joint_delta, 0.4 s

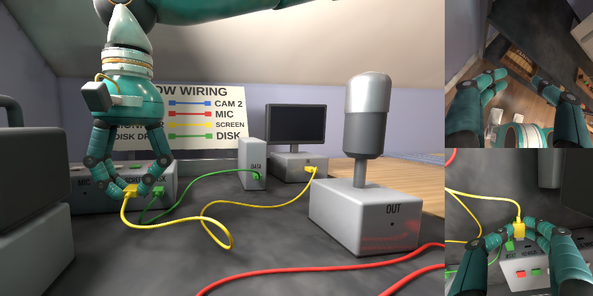R joints 134 46 -96 102 105 -72 8, 480 -9 847, 3 3 -100, 29 96 4, 13, tips 0 -15 144, 12 15 146, -12 16 146. L joints -24 27 -16 127 -6 -25 147, 237 237 547, 68 -18 -72, 23 -87 44, 40, tips 0 29 145, 12 -28 146, -12 -28 146. Torso joints 354. Base. Camera 178 -32 936, 93 -35 -12, -35 -94 0

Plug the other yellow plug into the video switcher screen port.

R480457499449510479448487t500529484i500473487m500474488 L500500500500500501500499t500500499i500500500m500500500 B500500500
